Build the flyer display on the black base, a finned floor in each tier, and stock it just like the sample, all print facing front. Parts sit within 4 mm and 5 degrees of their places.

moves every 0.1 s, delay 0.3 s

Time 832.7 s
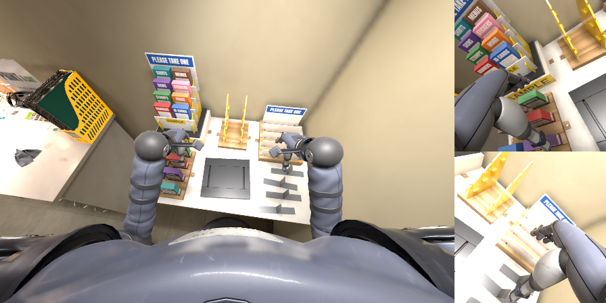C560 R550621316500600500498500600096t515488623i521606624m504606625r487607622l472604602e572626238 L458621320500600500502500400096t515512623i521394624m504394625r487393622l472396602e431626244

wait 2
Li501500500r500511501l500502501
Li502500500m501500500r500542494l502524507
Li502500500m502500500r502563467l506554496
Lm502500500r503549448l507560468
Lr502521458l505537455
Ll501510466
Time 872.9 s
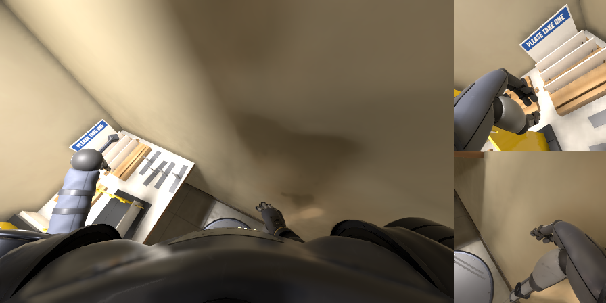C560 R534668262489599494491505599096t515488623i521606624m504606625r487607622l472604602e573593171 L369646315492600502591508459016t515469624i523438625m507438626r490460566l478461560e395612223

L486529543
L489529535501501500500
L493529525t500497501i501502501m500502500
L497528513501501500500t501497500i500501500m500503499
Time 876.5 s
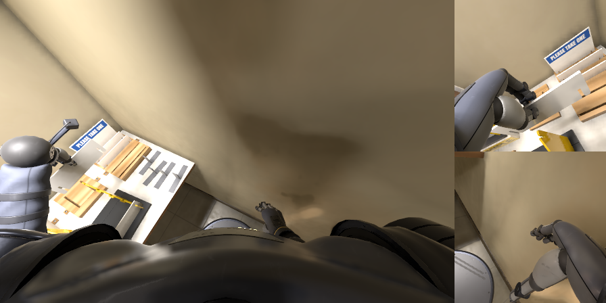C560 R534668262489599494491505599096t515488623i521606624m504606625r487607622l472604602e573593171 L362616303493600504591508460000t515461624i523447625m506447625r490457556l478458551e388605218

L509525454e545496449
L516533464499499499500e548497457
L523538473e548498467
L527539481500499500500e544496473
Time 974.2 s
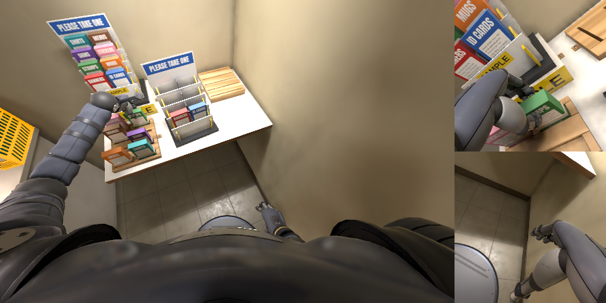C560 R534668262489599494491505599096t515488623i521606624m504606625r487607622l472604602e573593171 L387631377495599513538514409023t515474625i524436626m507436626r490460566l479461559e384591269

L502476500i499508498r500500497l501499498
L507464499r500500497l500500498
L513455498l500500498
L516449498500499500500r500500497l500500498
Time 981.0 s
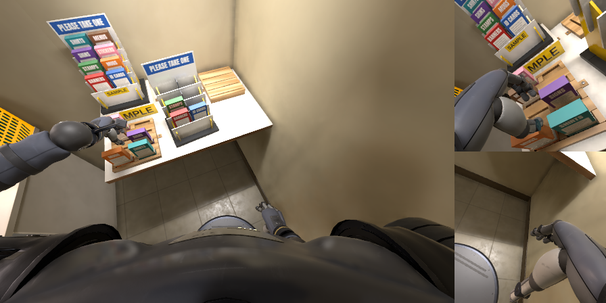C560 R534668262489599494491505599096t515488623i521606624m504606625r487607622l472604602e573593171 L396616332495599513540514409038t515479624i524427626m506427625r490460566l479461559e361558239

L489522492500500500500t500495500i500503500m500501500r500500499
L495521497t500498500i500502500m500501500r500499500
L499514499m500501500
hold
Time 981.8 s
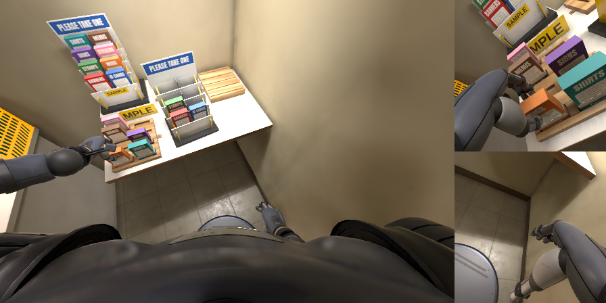C560 R534668262489599494491505599096t515488623i521606624m504606625r487607622l472604602e573593171 L383631322495599513538514409033t515477624i524429626m506429625r490459566l478461560e361538238

hold
Le500505497
hold
Le499506494
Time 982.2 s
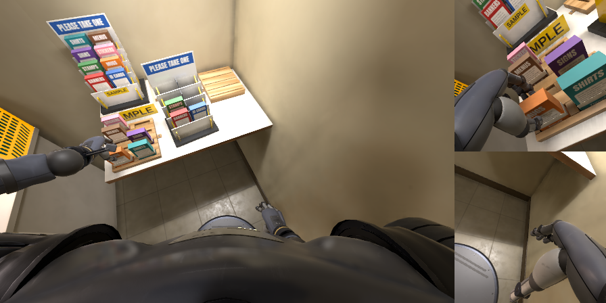C560 R534668262489599494491505599096t515488623i521606624m504606625r487607622l472604602e573593171 L383631322494599513538514409034t515477624i524429626m506429625r490460566l478461560e361539238

hold
Le499504496
hold
Le499504497
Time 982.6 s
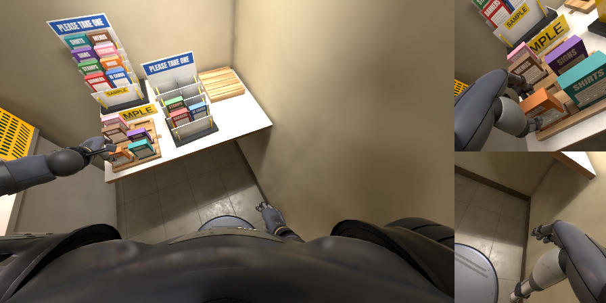C560 R534668262489599494491505599096t515488623i521606624m504606625r487607622l472604602e573593171 L383631322495599513538514409034t515477624i524429626m506429625r490460566l478461560e360541236

hold
Le499504497
hold
hold
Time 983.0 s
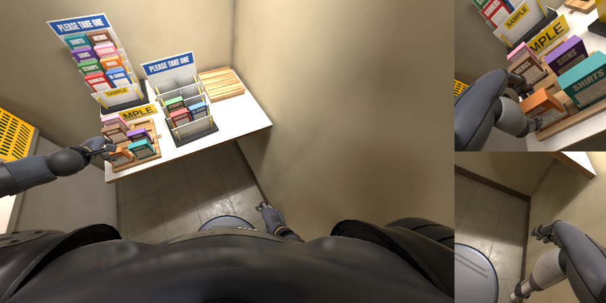C560 R534668262489599494491505599096t515488623i521606624m504606625r487607622l472604602e573593171 L383631322494599513538514409034t515477624i524429626m506429625r490460566l478461560e360542235

Re500499500 Le500503497
hold
hold
Re500499500 Le500504497
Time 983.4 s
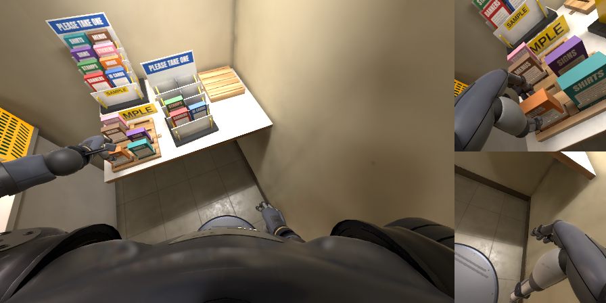C560 R534667262489599494491505599096t515488623i521606624m504606625r487607622l472604602e573592171 L383630322494599513538514409034t515477624i524429626m506429625r490460566l478461560e360543234

hold
hold
hold
L500501500t500495500i500506500m500504500
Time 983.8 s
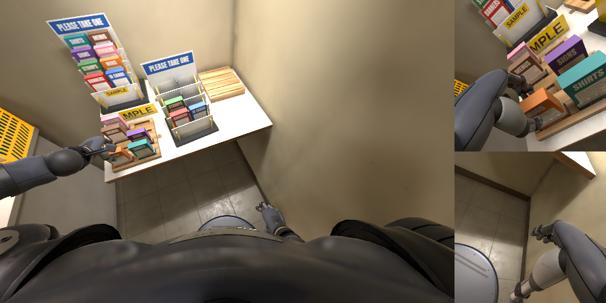C560 R534668262489599494491505599096t515488623i521606624m504606625r487607622l472604602e573593171 L383630322494599513538514409034t515477624i524429626m506429625r490460566l478461560e360544233

hold
Lt500495500i500506500m500504500
L500499500t500495500i500506500m500504500
Lt500500499i500501500m500504501
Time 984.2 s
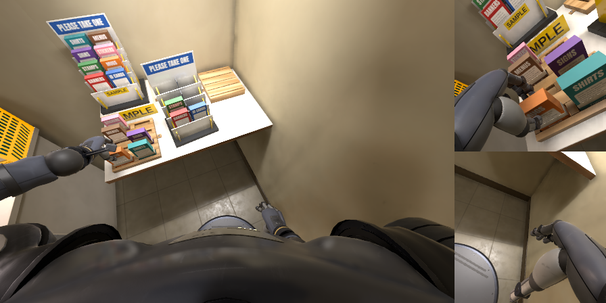C560 R534668262489599494491505599096t515488623i521606624m504606625r487607622l472604602e573593171 L383631322494599513538514409029t515475624i524432626m506431625r490460566l478461560e360545233

Lm500505500
Lt500494499i499505499m500501499
L500498500t501488498i499508498m500502498r500499498l501499498
Re500500501 L500488500t501483496i499509497m500504497r500500497e500500492
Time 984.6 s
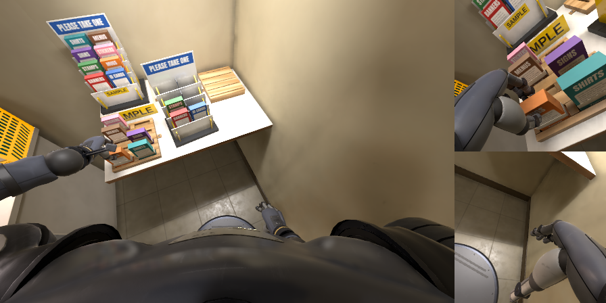C560 R534668262489599494491505599096t515488623i521606624m504606625r487607622l472604602e573593171 L383631322494599513538514409024t515474624i524435626m506435626r490460566l478461560e360545233

L501475501m500505498r500500497l501500497
L504461503t502484496m500506498r500500497l500500498
L506452503r500500497l500500498
L507446504r500500497l500500498
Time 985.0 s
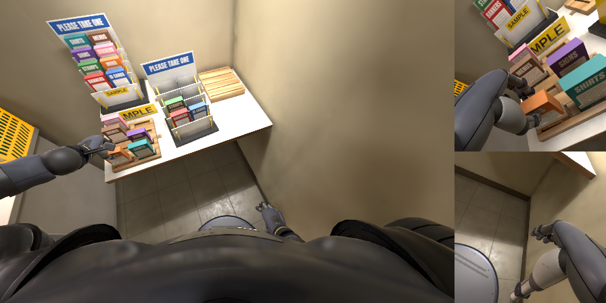C560 R534668262489599494491505599096t515488623i521606624m504606625r487607622l472604602e573593171 L383628322494599513538514409021t514472624i524437626m506435625r490460564l479460558e360545232

L509445506
L516450512t503485496i498509498r500500497l500499498
L525456518
L533465525499499500500r500499498l500499498
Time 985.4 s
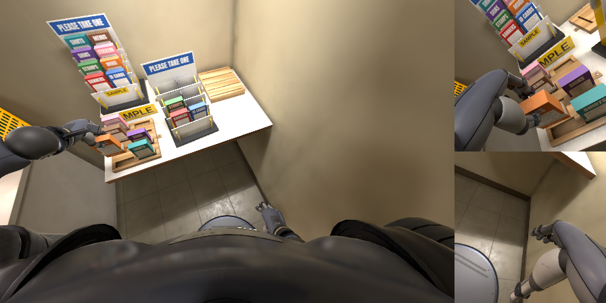C560 R534668262489599494491505599096t515488623i521606624m504606625r487607622l472604602e573593171 L385610324494599513538514409021t514472624i524437625m506435625r490460561l479460555e361543226

L539473529499498500500
L541476530
L542476530500499500500r499499499l500499499e511502561
L542476530500499500500e516498561
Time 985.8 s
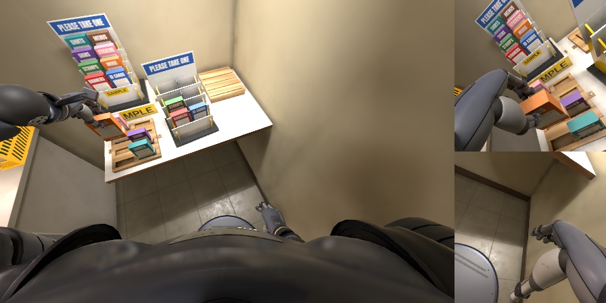C560 R534668262489599494491505599096t515488623i521606624m504606625r487607622l472604602e573593171 L397589332494599512539513409021t515472624i524437626m506436625r491460558l478459553e360545236

L541476530500498500500e522496560
Re501501500 L542477529r500499499l500500499e526492555
L543478530500499500500e530487552
L543483531500499500500
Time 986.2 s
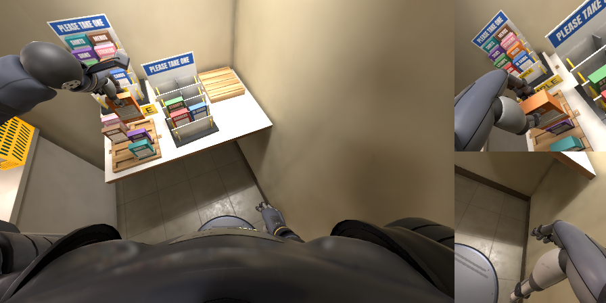C560 R534668262489599494491505599096t515488623i521606624m504606625r487607622l472604602e573592171 L415579345494599512541513410021t515472624i524437626m506436625r490459557l478458552e365546262

L544489532500499500500
L545494532500499500500
L545498532501498499500
L545504532501498499500e542497533
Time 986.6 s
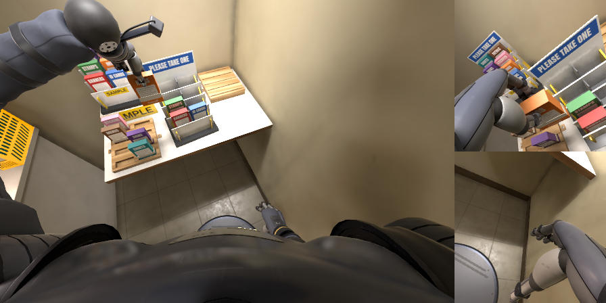C560 R534668262489599494491505599096t515488623i521606624m504606625r487607622l472604602e573593171 L434571359494599511543512410021t515472624i524437626m506436625r490458556l478458551e378542286

L542511530500499500500
L534522524
L525534518
L513534510
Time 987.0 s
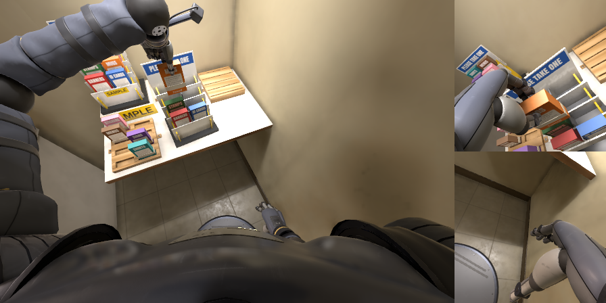C560 R534668262489599494491505599096t515488623i521606624m504606625r487607622l472604602e573593171 L453572373495599510545512411021t515472624i524437626m506436625r490458556l478458551e396541303

L505525504
L500513500
L500504499
L500499499500499500500
